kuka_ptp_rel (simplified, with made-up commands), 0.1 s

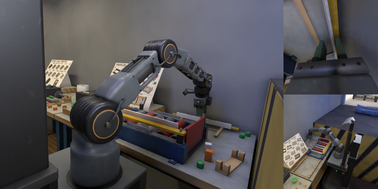R joints 11 44 68 5 50 -104, 677 -107 73, 31 1 -95, 95 0 31, 30. Torso joints 434. Base. Camera -223 -362 299, 79 59 -17, 60 -80 6

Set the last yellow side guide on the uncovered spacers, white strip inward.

PTP_REL {A1 -0.11, A2 0.97, A3 -0.53, A4 -0.12, A5 -0.46, A6 0.39}
GRIP(30.1)
